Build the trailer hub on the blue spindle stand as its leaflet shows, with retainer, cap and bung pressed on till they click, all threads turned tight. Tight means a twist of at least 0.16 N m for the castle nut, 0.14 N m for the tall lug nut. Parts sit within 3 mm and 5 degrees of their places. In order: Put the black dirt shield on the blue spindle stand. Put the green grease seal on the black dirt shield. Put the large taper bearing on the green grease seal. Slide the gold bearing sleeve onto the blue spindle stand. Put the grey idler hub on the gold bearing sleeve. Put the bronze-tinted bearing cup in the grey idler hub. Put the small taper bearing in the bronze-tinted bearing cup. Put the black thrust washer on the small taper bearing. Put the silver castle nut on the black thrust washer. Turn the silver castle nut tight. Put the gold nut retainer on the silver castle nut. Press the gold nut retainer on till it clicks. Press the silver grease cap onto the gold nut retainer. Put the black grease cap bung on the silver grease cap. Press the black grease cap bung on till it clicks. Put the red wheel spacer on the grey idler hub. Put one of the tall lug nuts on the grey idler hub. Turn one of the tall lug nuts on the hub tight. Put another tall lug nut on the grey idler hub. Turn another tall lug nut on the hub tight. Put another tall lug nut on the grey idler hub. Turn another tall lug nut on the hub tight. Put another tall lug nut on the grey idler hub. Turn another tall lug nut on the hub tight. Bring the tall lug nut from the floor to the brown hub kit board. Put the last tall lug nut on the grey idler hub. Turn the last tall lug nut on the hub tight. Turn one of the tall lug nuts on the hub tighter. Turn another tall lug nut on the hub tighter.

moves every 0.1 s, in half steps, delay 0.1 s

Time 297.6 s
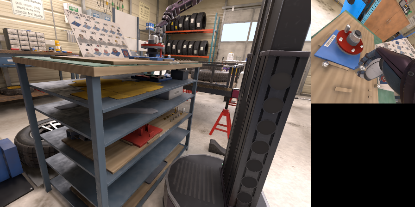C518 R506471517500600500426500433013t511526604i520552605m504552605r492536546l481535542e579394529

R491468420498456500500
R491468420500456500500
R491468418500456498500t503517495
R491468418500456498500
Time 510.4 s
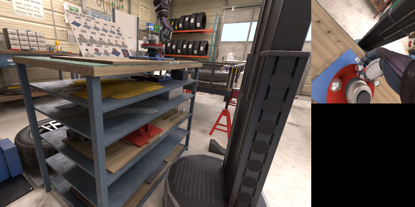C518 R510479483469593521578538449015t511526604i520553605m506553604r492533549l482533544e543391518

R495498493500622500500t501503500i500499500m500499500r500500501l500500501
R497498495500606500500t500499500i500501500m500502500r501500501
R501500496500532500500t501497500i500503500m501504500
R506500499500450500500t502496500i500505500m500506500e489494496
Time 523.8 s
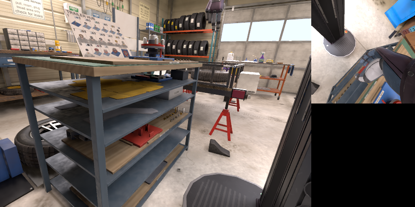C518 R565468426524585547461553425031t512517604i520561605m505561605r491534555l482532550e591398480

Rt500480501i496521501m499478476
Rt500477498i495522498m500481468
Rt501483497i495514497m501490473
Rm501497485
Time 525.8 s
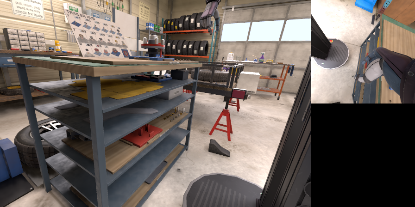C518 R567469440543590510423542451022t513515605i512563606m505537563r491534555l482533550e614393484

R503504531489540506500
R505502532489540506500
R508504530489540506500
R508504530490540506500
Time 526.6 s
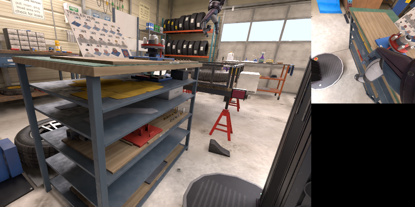C518 R569471451532591476405531493022t513515605i512563606m505537563r491534555l482533550e631389482

R508504530492542509500
R508504530494542509500
R506504530494542511500
R506504528494542511500
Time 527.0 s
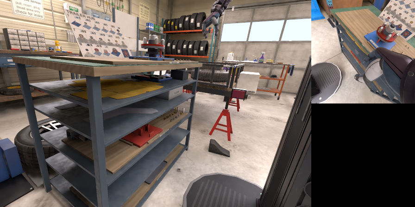C518 R570472458517591463406526520022t513515605i512563606m505537563r491534555l482533550e638387480

R508504528496542511500
R508504528496542511500
R508504528497542512500
R506504528497542512500
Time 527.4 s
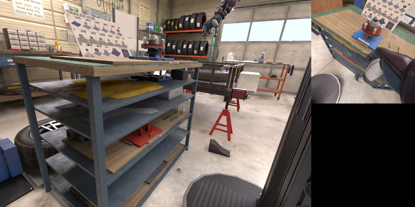C518 R571473462501591458412520542022t513515605i512563606m505537563r491534555l482533550e642386479

R506504528497542512500
R506504528497542512500
R509506526498544510500
R507506526499544512500
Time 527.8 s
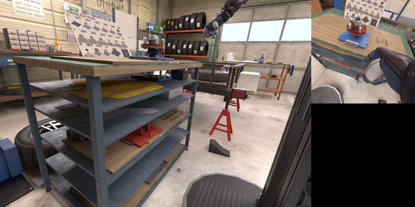C518 R572474468483589458424515564022t513515605i512563606m505537563r491534555l482533550e646386477

R507504526501544513500
R504502528501544513500
R505502526501544513500
R505504526503544513500
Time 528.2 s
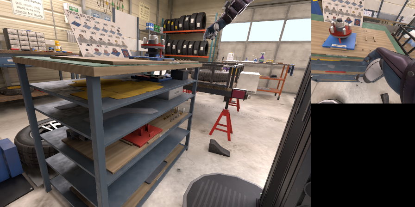C518 R573475474466587466444510582022t513515605i512563606m505537563r491534555l482533550e647386476

R505504526504542511500
R505504526504544511500
R505504526504544509500
R505506524506544510500e487522501
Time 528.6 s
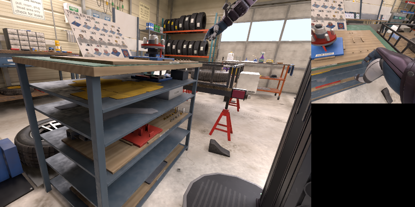C518 R574475479451585479469505595022t513515605i512563606m505537563r491534555l482533550e647389476

R505506524506544510500
R505504524506542510500
R503504515505530505500
R501502506
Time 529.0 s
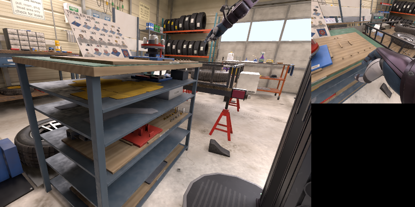C518 R575476485442581497497501600022t513515605i512563606m505537563r491534555l482533550e645393476

hold
R498500500500500500500
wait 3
R498504498
R498510498e500510500
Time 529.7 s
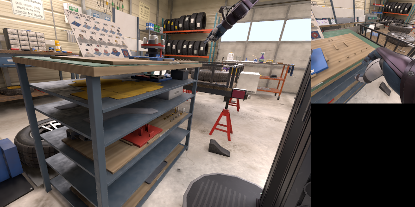C518 R575477486441581502503500600022t513515605i512563606m505537563r491534555l482533550e644395476

R498520498e502520500
R500526498e502528500
R500534500e502534500
R498540500e500540500
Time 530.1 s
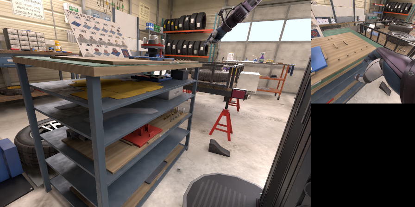C518 R575481486441581502503500600022t513515605i512563606m505537563r491534555l482533550e644398476

R498548498e498548500
R498554498e498552500
R498560498e498556500
R498558498e498556500
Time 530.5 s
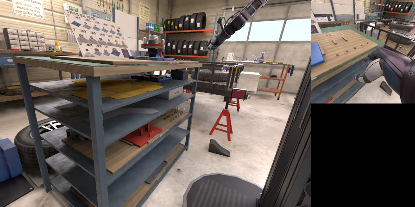C518 R575490486441581502503500600022t513515605i512563606m505537563r491534555l482533550e644407476

R498552498e500552500
R500550500e500550500
R500550500e500550500
R498548498e500548500
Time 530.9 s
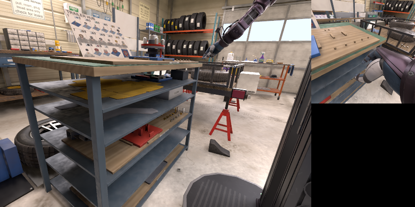C518 R575501486441581502503500600022t513515605i512563606m505537563r491534555l482533550e644417476

R498544498e502546500
R498550498e500550500
R500550498e502550500
R498550498e500550500
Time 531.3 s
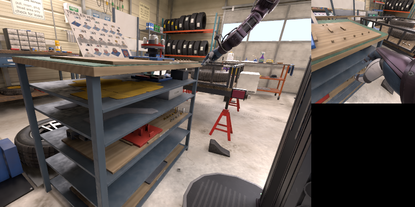C518 R575510486441581502503500600022t513515605i512563606m505537563r491534555l482533550e644426476

R498546500e502546500
R498548500e500548500
R498548500e500548500
R500546498e500548500
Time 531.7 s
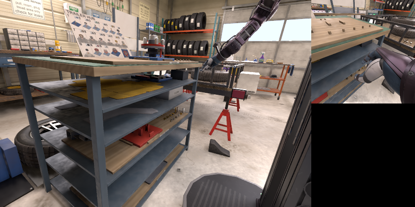C518 R575519486441581502503500600022t513515605i512563606m505537563r491534555l482533550e644436476

R500548498e502548500
R500552498e500552500
R498554500e500554500
R498550500e500552500
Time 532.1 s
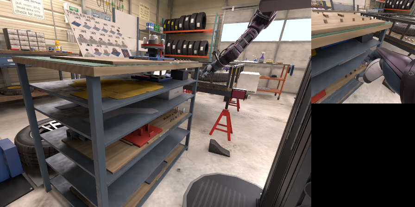C518 R575529486441581502503500600022t513515605i512563606m505537563r491534555l482533550e644445476

R498550500e500550500
R498548498e500548500
R498548498e500548500
R500550498e500550500
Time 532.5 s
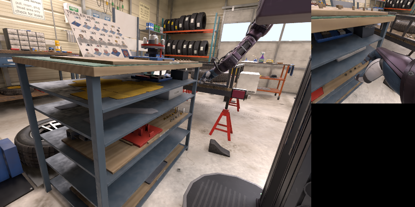C518 R575538486441581502503500600022t513515605i512563606m505537563r491534555l482533550e644455476

R500552498e500552500
R498550500e502550500
R498550500e500552500
R498550500e502550500
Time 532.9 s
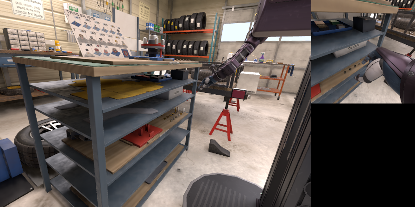C518 R575548486441581502503500600022t513515605i512563606m505537563r491534555l482533550e644464476

R500552498e500552500
R500550498e502550500
R500552498e500552500
R498552500e500552500
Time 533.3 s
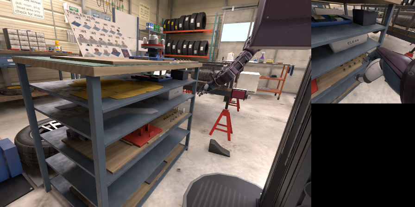C518 R575558486441581502503500600022t513515605i512563606m505537563r491534555l482533550e644474476

R498552500e500552500
R498550500e500550500
R500548498e500548500
R500544498e502546500
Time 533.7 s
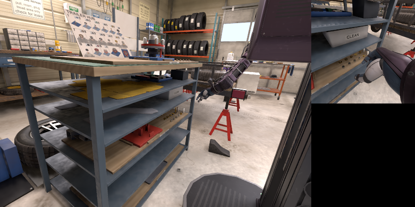C518 R575568486441581502503500600022t513515605i512563606m505537563r491534555l482533550e644484476

R498538498e504542501
R498532500e504536501
R498524500e502526500
R500516500e500516500
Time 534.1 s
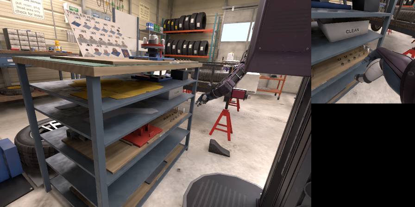C518 R575575486441581502503500600022t513515605i512563606m505537563r491534555l482533550e644492476

hold
hold
hold
R498502498
R498506498
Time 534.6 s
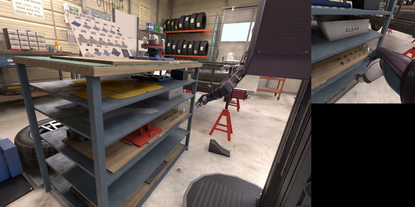C518 R575576486441581502503500600022t513515605i512563606m505537563r491534555l482533550e644494476

R498512500e500512500
R500518500e502520500
R500526500e502528500
R500532500e502532500
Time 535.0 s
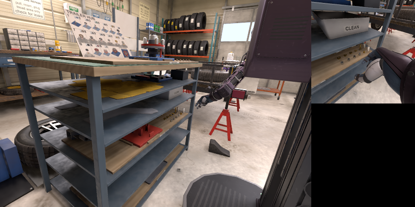C518 R575579486441581502503500600022t513515605i512563606m505537563r491534555l482533550e644496476

R498540500e500540500
R498546498e500548500
R498554498e500554500
R500558498e498558500
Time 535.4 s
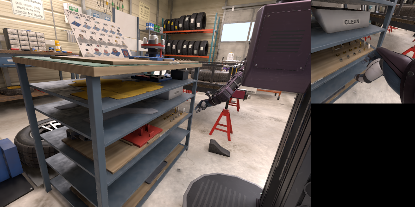C518 R575587486441581502503500600022t513515605i512563606m505537563r491534555l482533550e644504476

R500564500e496562499
R498560500e498558500
R498558500e498556500
R500548500e500550500
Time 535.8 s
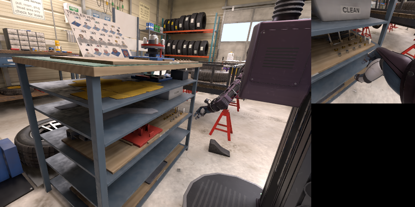C518 R575598486441581502503500600022t513515605i512563606m505537563r491534555l482533550e644515476

R500550498e500550500
R500550498e500550500
R498548500e500550500
R500548500e502548500
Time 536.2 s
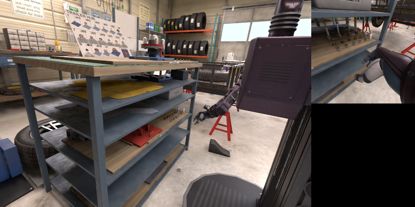C518 R575608486441581502503500600022t513515605i512563606m505537563r491534555l482533550e644524476

R500548500e502550500
R500552498e500552500
R498552500e500554500
R498554500e500554500
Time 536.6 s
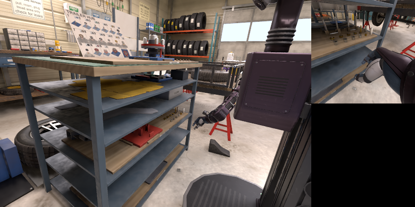C518 R575618486441581502503500600022t513515605i512563606m505537563r491534555l482533550e644534476

R500552500e500552500
R500552500e500552500
R500550500e500552500
R498550498e500552500
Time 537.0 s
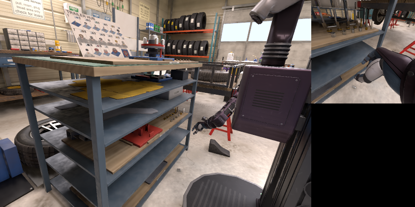C518 R575629486441581502503500600022t513515605i512563606m505537563r491534555l482533550e644546476

R500550498e500550500
R500548500e500548500
R500546500e500548500
R498548500e500550500
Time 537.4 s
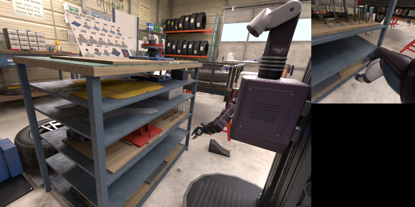C518 R575637486441581502503500600022t513515605i512563606m505537563r491534555l482533550e644553476

R498550500e500550500
R500546500e500548500
R500550500e500550500
R500550500e500552500
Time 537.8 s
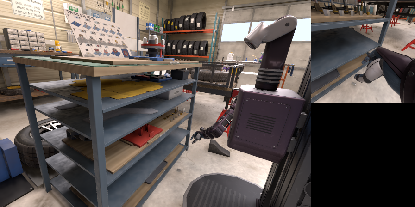C518 R575646486441581502503500600022t513515605i512563606m505537563r491534555l482533550e644563476

R498552498e500552500
R500548498e500548500
R500548498e500548500
R500548500e500548500
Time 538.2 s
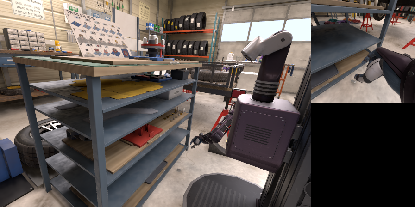C518 R575656486441581502503500600022t513515605i512563606m505537563r491534555l482533550e644572476

R500546500e500548500
R500548500e500550500
R500550500e500552500
R498552500e500552500
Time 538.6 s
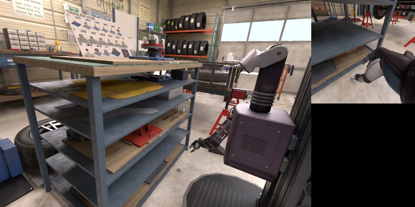C518 R575665486441581502503500600022t513515605i512563606m505537563r491534555l482533550e644581476

R498546500e500548500
R500538500e502542500
R500530500e504534501
R500524500e502528500
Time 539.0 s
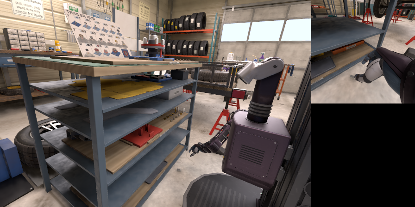C518 R575674486441581502503500600022t513515605i512563606m505537563r491534555l482533550e644590476

R500516500
hold
hold
hold
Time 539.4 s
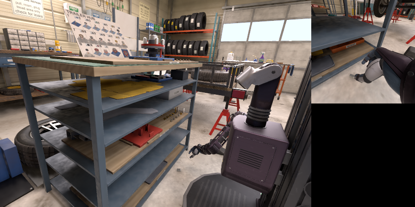C518 R575676486441581502503500600022t513515605i512563606m505537563r491534555l482533550e644594476

hold
R498504500e500506500
R498514500e500516500
R498530500e500532500
R500546500e500546500
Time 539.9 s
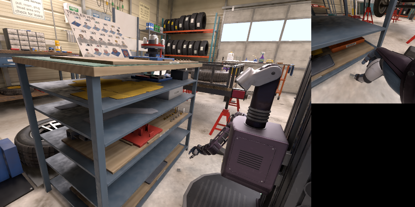C518 R575679486441581502503500600022t513515605i512563606m505537563r491534555l482533550e644597476

R500556500e498556500
R500560498e498558500
R500556500e498556500
R500544500e502546500
